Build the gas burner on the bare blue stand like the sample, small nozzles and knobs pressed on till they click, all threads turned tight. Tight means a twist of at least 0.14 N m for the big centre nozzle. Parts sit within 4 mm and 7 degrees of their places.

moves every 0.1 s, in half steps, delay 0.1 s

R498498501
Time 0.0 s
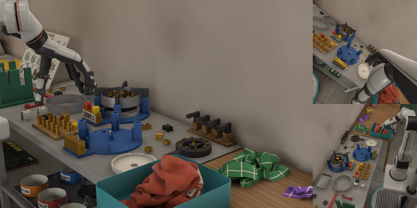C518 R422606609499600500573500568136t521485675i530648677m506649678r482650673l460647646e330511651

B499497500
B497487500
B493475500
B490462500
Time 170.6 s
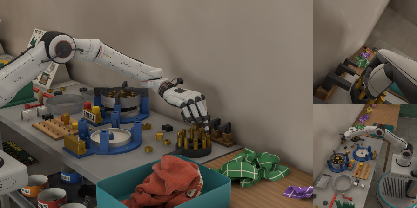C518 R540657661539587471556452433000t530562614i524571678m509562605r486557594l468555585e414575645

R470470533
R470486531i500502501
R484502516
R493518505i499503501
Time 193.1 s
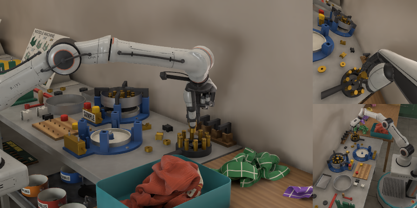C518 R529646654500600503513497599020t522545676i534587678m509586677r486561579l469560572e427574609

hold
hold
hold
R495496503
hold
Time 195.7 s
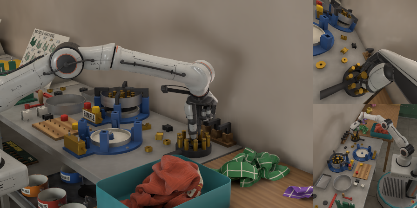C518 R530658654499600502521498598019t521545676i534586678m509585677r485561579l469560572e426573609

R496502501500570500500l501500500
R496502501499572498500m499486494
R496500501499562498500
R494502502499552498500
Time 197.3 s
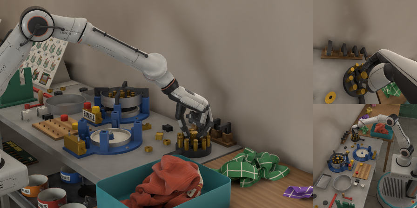C518 R529658654502600502600498496019t521545676i533586678m508585677r485561580l469560572e405551621

R497502502498544501500
R496502505498552501500
R496502505498568501500
R496502505498578501500
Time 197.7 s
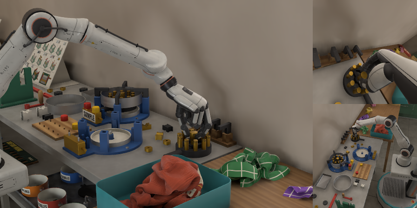C518 R529658654502600501592499460019t521545676i533586678m508585677r485561580l469560572e407556627

R496502505498580501500t505532489i497481493m500488495
R499502506498576501500
R499502506501572502500
R498502504501558502500t505530489i497482493
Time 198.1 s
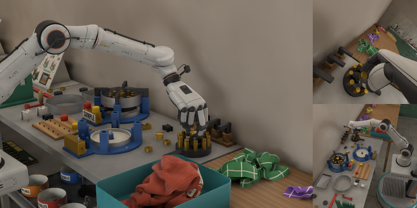C518 R529658655502600499555498416019t520545676i534586678m508585677r485561580l469560572e417570636

R498502504501544502500t505529490m500488495
R498504504501524502500i497482494
hold
Rt506530490
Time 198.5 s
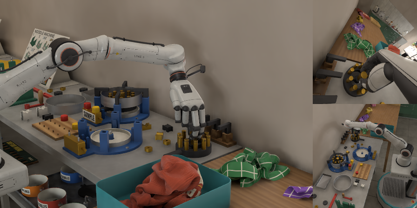C518 R529658655502600499530498405019t521545676i534586678m509585677r485561580l469560572e421580639

hold
R498500504t505528490m500488495
R498480504
R497452502500502500500t505527491i497483494m499489496
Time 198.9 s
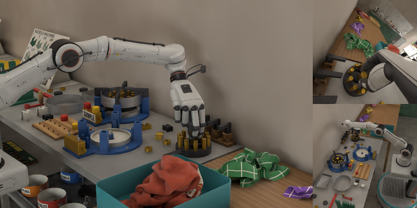C518 R529658655501600498531498405019t521545676i534587678m509585677r485561580l469560572e421581639

R500418500t504526491
R499396498t504525492m499490495
R498386497t503523492i497484494m500492496
R494392499t503522493
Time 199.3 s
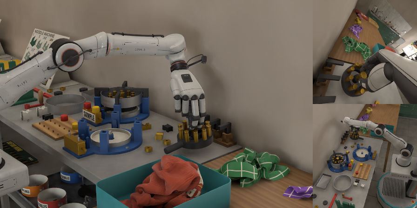C518 R529644655501600498530498405019t522545676i535587679m508584677r485561580l469560572e421580639

R482402503t503521493i497485495m500493497
R466418507500498500500t503522493
R449442511
R437474515
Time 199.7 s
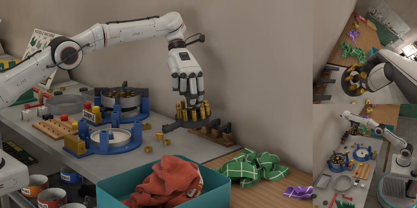C518 R525625657502600499531498405019t523545676i535587679m508585678r485561580l469560572e416572638

R429496518
R419496520
R405492525t502521493
R396492526
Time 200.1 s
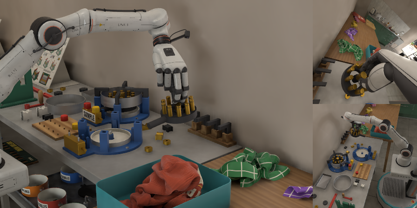C518 R512626660502600499531498405019t523545676i535587679m508585678r485561580l469560572e406559637

R396494526
R399494527
R399494527500498503500
R399494527
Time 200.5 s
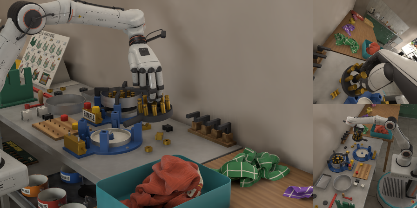C518 R487627667503600499531498405019t522545676i535587679m508585678r485561580l469560572e388545634

R397494528
R397494528
R399494527t502522493i496484494
R408504526
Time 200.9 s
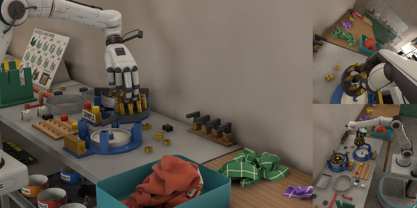C518 R465627673503600499532498405019t522545676i535587679m508585678r485561580l469560572e376539631

R418518523
R449528514t502523493i497483494m501491496
R481526504
R499516498501500502500
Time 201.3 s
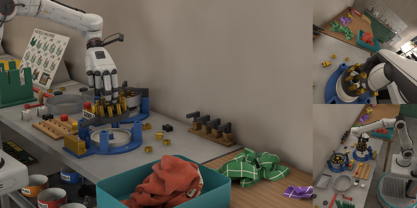C518 R451633677503600498532498405019t522545676i534587678m509585678r485561580l469560572e372538631

R502504499
Rt502521493i497485495m499492496
Rt502520494m499493496
Ri497486495
